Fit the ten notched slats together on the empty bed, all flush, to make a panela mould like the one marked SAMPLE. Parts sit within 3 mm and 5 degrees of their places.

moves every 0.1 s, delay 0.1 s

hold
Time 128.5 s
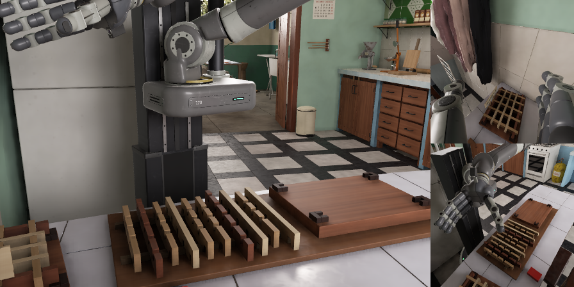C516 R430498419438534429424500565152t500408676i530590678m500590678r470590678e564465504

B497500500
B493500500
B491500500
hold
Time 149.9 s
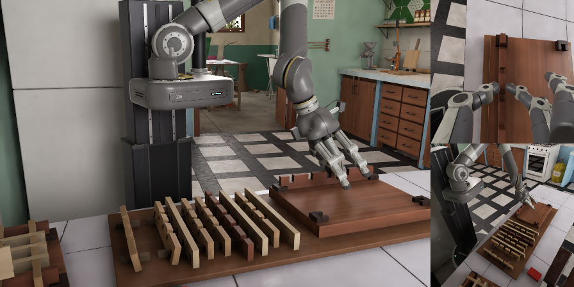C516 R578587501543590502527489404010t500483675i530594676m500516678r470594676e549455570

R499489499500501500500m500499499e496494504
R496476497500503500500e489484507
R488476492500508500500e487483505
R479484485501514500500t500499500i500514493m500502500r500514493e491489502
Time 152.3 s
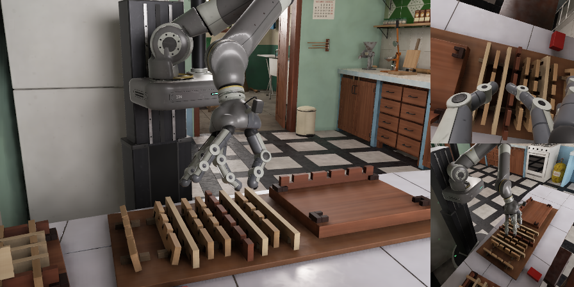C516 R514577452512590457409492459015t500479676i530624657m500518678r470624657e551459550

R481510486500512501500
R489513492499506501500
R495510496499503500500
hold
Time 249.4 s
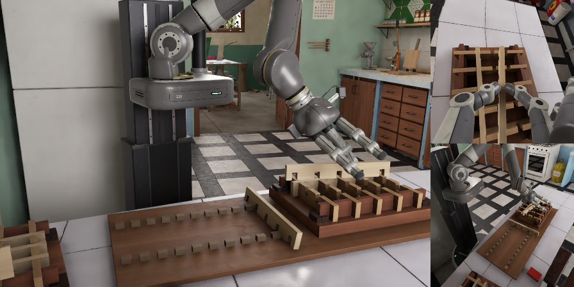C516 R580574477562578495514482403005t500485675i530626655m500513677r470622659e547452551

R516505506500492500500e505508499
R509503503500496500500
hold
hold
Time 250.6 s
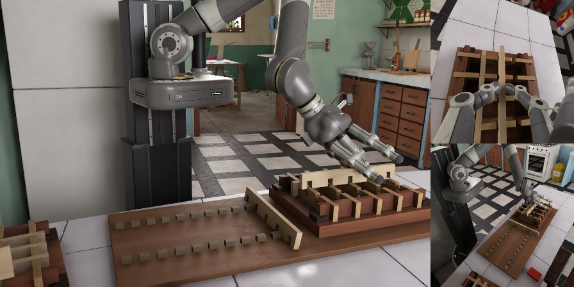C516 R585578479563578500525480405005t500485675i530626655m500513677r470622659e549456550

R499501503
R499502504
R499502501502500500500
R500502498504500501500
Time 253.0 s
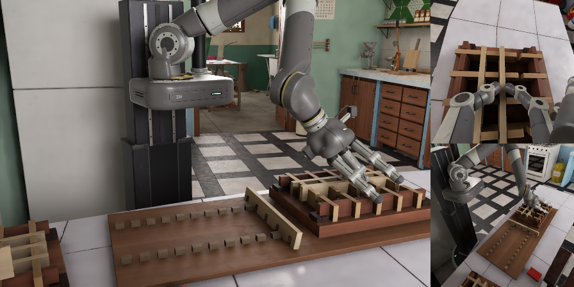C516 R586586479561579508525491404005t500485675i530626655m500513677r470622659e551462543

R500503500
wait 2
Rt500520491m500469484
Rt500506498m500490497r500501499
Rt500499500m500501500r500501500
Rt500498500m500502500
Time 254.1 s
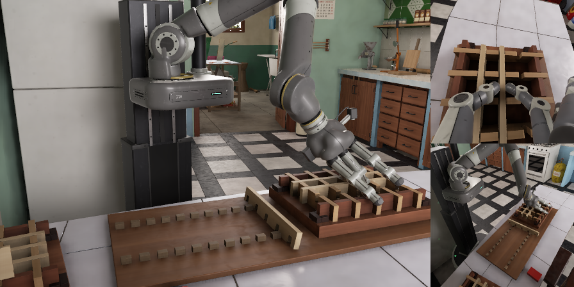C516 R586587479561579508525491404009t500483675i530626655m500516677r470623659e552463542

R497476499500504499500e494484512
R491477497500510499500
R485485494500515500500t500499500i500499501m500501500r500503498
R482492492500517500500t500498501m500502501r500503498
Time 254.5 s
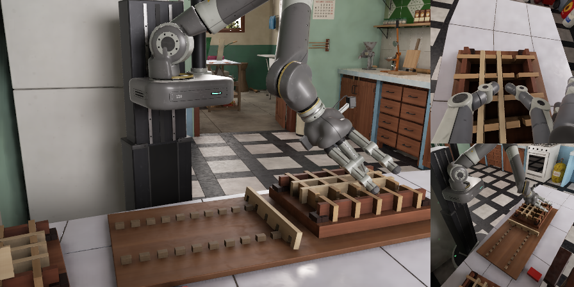C516 R584579478562578504517491402011t500482675i530626655m500516677r470621660e549457547

R480495491500517499500
R480497491500517499500i500499501
R479499491500518500500m500501500r500501499
R480499491500518500500t500499500e503502515
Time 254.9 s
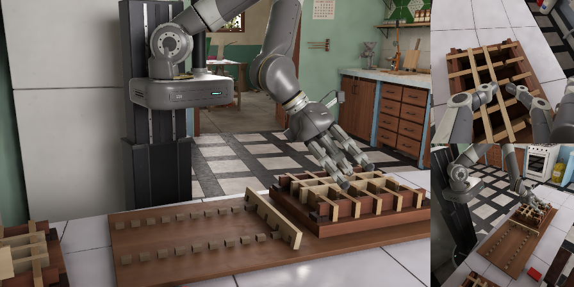C516 R575577474562578487491491401014t500480676i530625656m500518678r470624658e548454552

R480499491500518500500
R480500491500518500500
R480499491500517500500
R480499491499517500500
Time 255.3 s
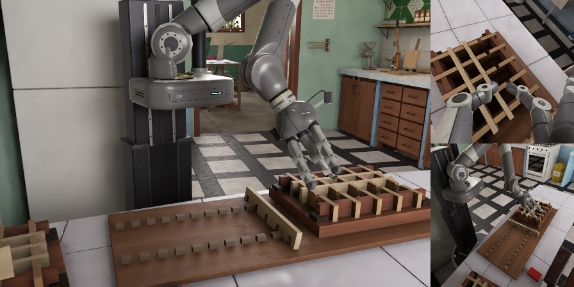C516 R566576470556578471464492407015t500480676i530625657m500518678r470625657e549454557

R480499490499518500500
R480500490500518500500
R480500491500518500500
R480500491500518500500
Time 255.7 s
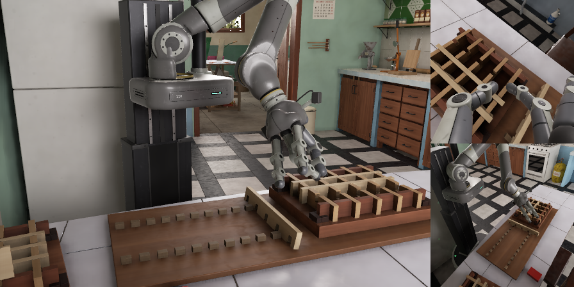C516 R557576465547577457440492420015t500479676i530625657m500518678r470625657e550455562

R481499491500517500500
R480499490499517500500
R480500490499518500500
R481500491500518500500
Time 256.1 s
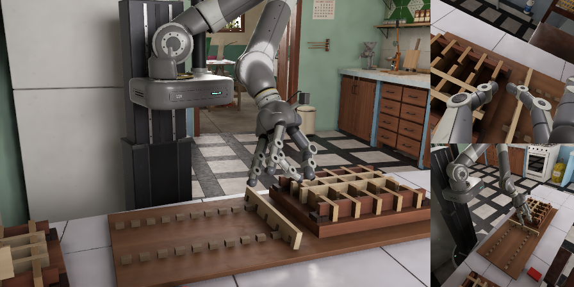C516 R547576460534577446421493440016t500479676i530625657m500518678r470625657e550456566

R481500490500518500500
R480502490500518500500
R481504490500516501500
R485507492500511501500
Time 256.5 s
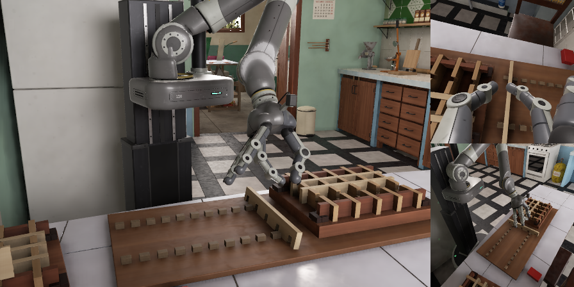C516 R538576456518577439407494464016t500479676i530625657m500518678r470625657e550455566

R489509494500506500500
R494506497500503500500
hold
hold
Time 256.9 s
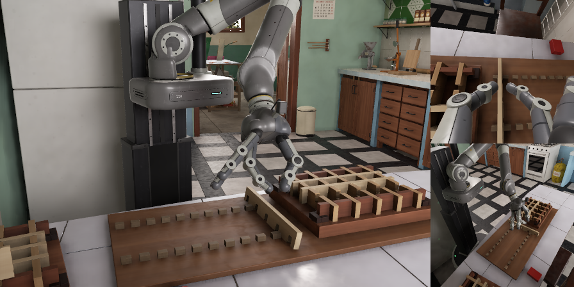C516 R533579453511578438403494475016t500479676i530625657m500518678r470625657e552458563

R500508500
R500517500
R501520500
R500519500
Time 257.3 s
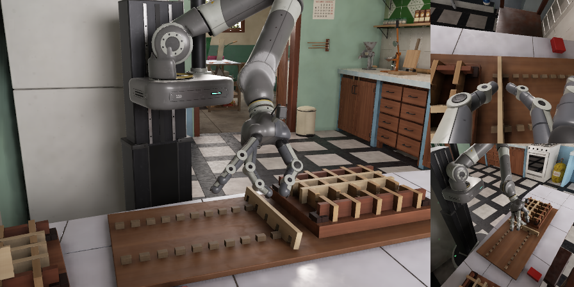C516 R533583453511578438403493475016t500479676i530625657m500518678r470625657e554463563

R499517500499499500500
R499515500
R499511500500500500500
R498507499
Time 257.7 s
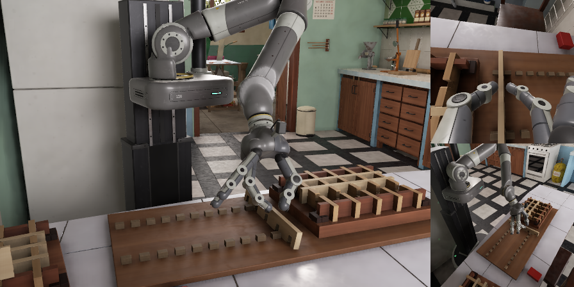C516 R533591453511577437404493474016t500479676i530625657m500518678r470625657e559473564

R497505499
R497504499
R498503500
hold
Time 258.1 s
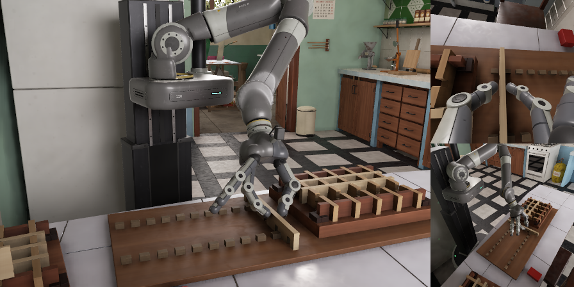C516 R532593453511577437404493475016t500479676i530625657m500518678r470625657e560476563

hold
hold
Rt500505500m500495500
hold
hold
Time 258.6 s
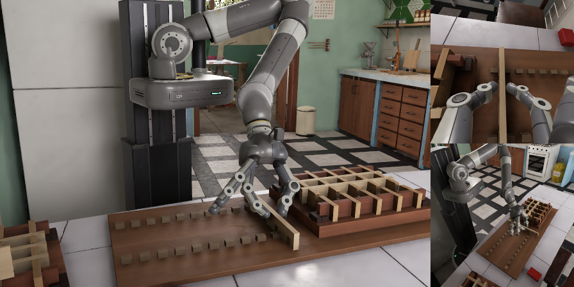C516 R532594453511577437404493475014t500480676i530625657m500518678r470625657e560477563

Rt500499500m500499500
Rt500510496i500498502m500483493r500497503
Rt500521490i500495505m500467482r500494505
Rt500530484i500492507m500457472r500493506
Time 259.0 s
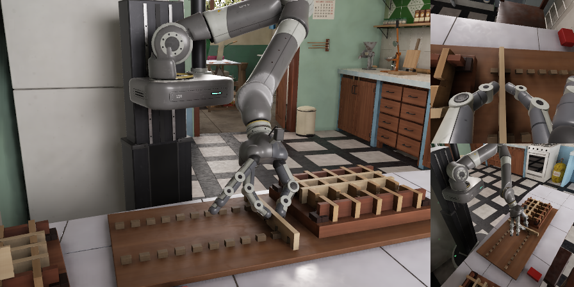C516 R532594453511577437404493475008t500483676i530625657m500514678r470624657e560477563

Ri500492507m500459474r500492506
Ri500492506m500458474r500492506
Ri500491506r500492506
Ri500493505r500492505
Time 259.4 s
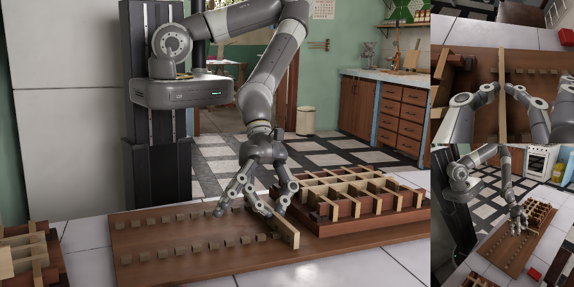C516 R532594453511577437404493475005t500485675i530616665m500513677r470615665e560477563

Ri500492505r500492505
R500496500i500492505r500492505
R500489500i500494503r500492505
R499479500i500495503r500493504e489472499
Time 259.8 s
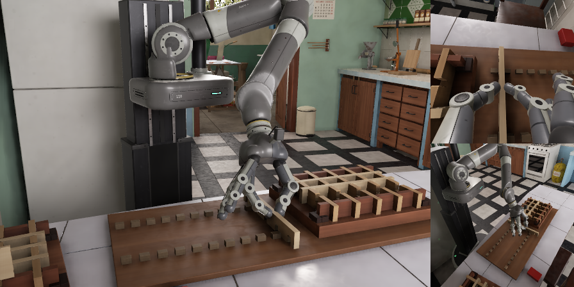C516 R532593453511577437404493475005t500485675i530606671m500513677r470606671e560476563

R499468500
R502466500500496500500i500496502
R506473502500489501500i500498501r500498501
R513481503499485501500
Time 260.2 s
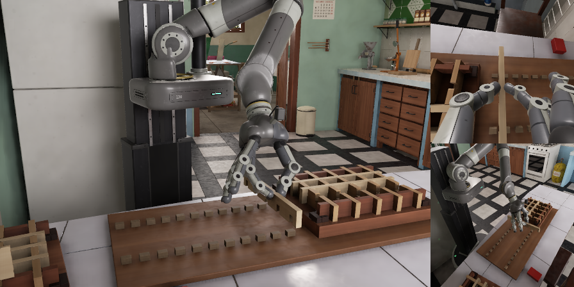C516 R532581453512577438404493472005t500485675i530601674m500513677r470599675e553462563

R518487505499483501500i500498500r500498501
R520492506499482501500
R520495505499483501500
R521497505499483501500i500497501r500499500
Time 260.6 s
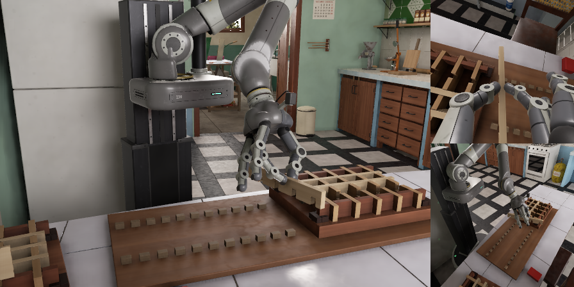C516 R540574455526577441415490449005t500485675i530597675m500513677r470598675e551457565

R522498506499482500500
R522499506499482500500
R522500506500483501500r500498501
R522500506500483501500
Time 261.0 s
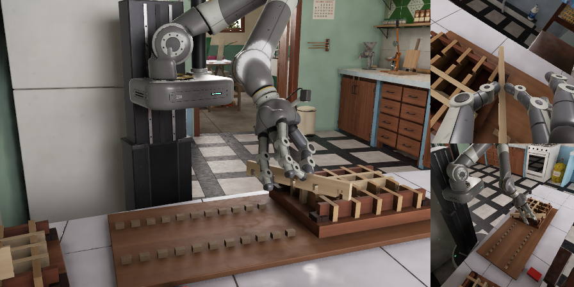C516 R550574458540576449432488428005t500485675i530595676m500513677r470596676e551458563

R522500505499483501500
R522500505499483501500
R522500506500482500500
R522499505500482500500
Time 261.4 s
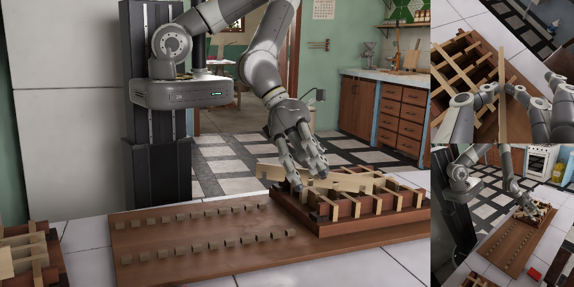C516 R560574461550577460453485413005t500485675i530595676m500513677r470595677e551458560

R521499505499483501500
R522499505499483501500
R523500505499482501500
R522500505500482501500
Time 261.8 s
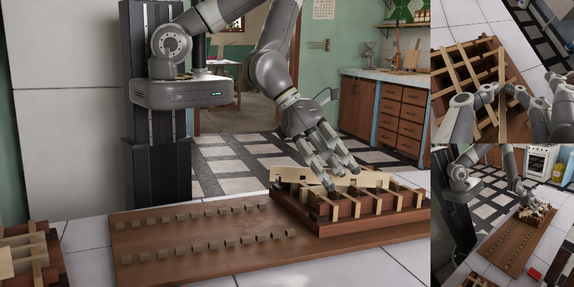C516 R570574464559577474479484404005t500485675i530595676m500513677r470595677e550457554

R522500506500483501500
R522500505499483501500
R523501505499483501500
R521503504500485500500
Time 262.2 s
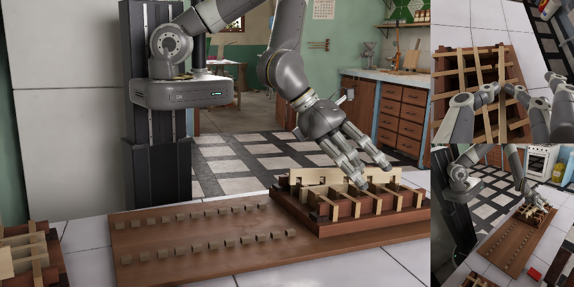C516 R581574466562578490506482402005t500485675i530595676m500513677r470595677e550457549

R518505504500488500500
R512504503500492500500
R505502502
hold
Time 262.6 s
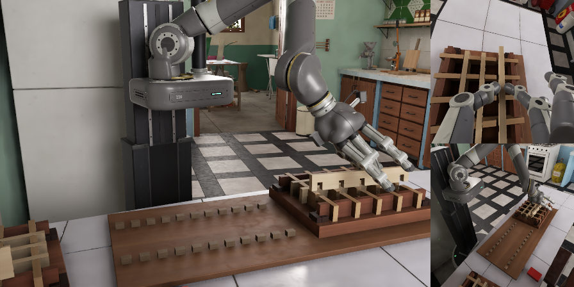C516 R589576468562578501525482405005t500485675i530595676m500513677r470595677e550459544

hold
hold
R500501500
R499503500
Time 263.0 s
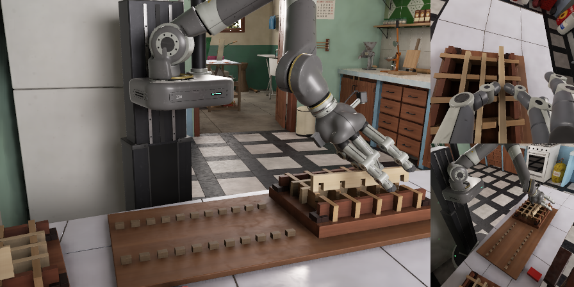C516 R589576468563578502525482405005t500485675i530595676m500513677r470595677e550459544

R499504500500501501500
R499505500
R500505501500500500500
R499503501
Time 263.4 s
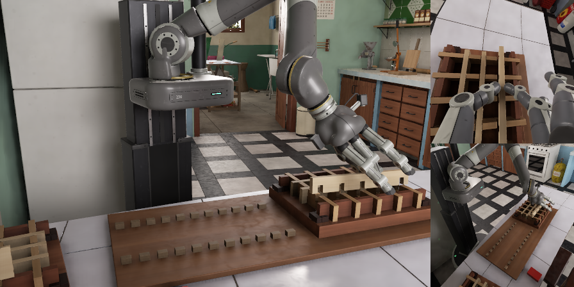C516 R589578469562579501524482405005t500485675i530595676m500513677r470595677e551461544

R499501502
R499502504500500500500
R499502503501500500500
R500502499503500500500
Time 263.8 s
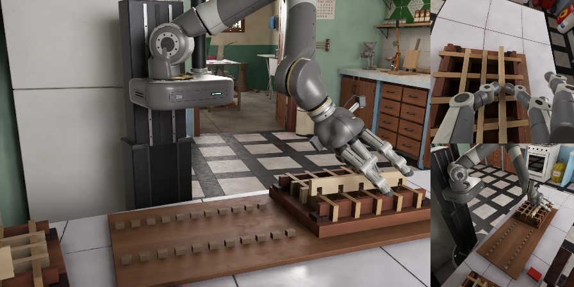C516 R588579469562578501524482405005t500485675i530595676m500513677r470595677e551461544

R501503497504500501500
R501504496504500502500
R501503496504500502500
R500503498504500502500e503507495
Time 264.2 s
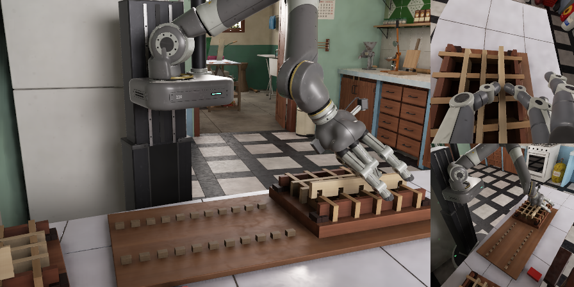C516 R589580469561579505524487404005t500485675i530595676m500513677r470595677e551462541

R500504499503500502500
R501504500
R501504501
R501502500
